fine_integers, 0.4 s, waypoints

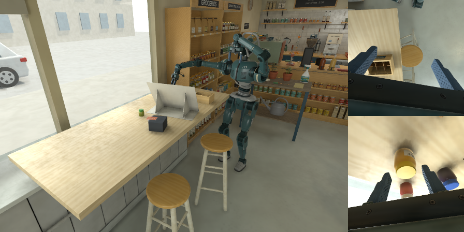R 574 -534 1088, 32 -11 -94, 37 93 2, 62. L 285 45 1393, 0 0 -100, 0 100 0, 110. Base. Camera 1977 1142 1739, -58 -69 -43, -76 65 -1
57444,-53372,108757,5333,27422,-730,6199,28542,4454,139279,-2,31408,-6,11000,0,0,0

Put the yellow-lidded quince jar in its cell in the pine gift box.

57556,-53482,108118,5326,27385,-730,6199,28500,4451,139292,-2,31410,-8,11000,-6,-5,0
